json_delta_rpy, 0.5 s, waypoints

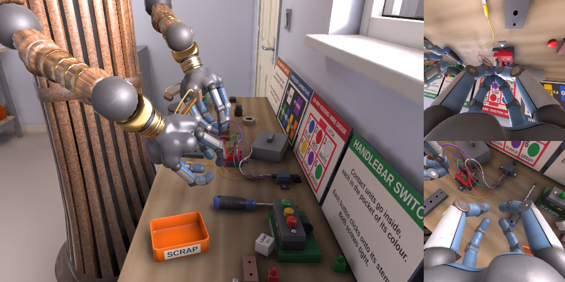R 539 94 912, 1 70 -71, 70 -52 -49, 37, tips 0 -28 179, 28 0 179, 0 28 179, -28 0 179. L 409 220 937, 48 15 -86, -87 10 -47, 5, tips 0 13 180, 14 0 179, 0 -12 179, -13 0 179. Base. Camera 1070 -254 1275, -75 51 -43, 57 82 -1

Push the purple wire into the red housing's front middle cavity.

{"right": {"position": {"x": 1.2, "y": 47.7, "z": -6.0}, "rotation": {"roll": 0.5, "pitch": 0.0, "yaw": 2.5}, "thumb": {"thumb_x": 0.0, "thumb_y": -1.6, "thumb_z": -0.1}, "index": {"index_x": 0.8, "index_y": 0.7, "index_z": 0.0}, "middle": {"middle_x": 0.1, "middle_y": -0.1, "middle_z": 0.0}, "ring": {"ring_x": 0.1, "ring_y": -0.1, "ring_z": 0.0}}, "left": {"position": {"x": 13.7, "y": 27.0, "z": -28.0}, "rotation": {"roll": 7.1, "pitch": -3.6, "yaw": -0.8}, "grip": 0.01, "thumb": {"thumb_x": 0.0, "thumb_y": -1.0, "thumb_z": -0.4}, "index": {"index_x": -0.9, "index_y": -0.2, "index_z": -0.5}, "middle": {"middle_x": -1.1, "middle_y": 2.0, "middle_z": -1.6}, "ring": {"ring_x": 4.5, "ring_y": -2.0, "ring_z": -2.6}}, "base": {"forward": 0.0, "left": -0.6, "turn_left": 0.0}}
